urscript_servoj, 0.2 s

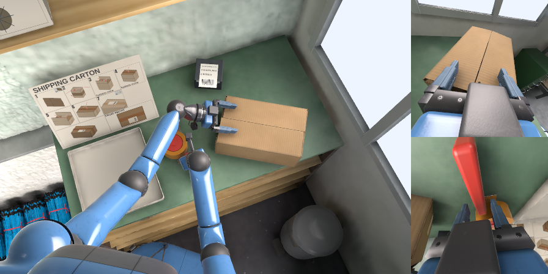R joints -28 18 92 7 -86 164, 549 69 40, 30 30 -91, -71 71 0, 50. L joints -7 40 53 69 -68 -78, 717 -58 151, 28 -90 -32, -95 -30 1, 94. Torso joints 616. Base. Camera 134 -137 1416, 35 12 -93, 31 -95 0
servoj([-0.4944, 0.3155, 1.6099, 0.1232, -1.5091, 2.8709]) # right
rq_move(120) # right
servoj([-0.1245, 0.6943, 0.9191, 1.1981, -1.1814, -1.3678]) # left
rq_move(1) # left
set_torso([0.616])
set_base([0.000, 0.000, 0.0000])

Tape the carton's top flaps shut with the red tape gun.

servoj([-0.4932, 0.3080, 1.5814, 0.1232, -1.4723, 2.8644]) # right
servoj([-0.1252, 0.6978, 0.9043, 1.1921, -1.1776, -1.3757]) # left
set_base([0.000, 0.000, 0.0001])
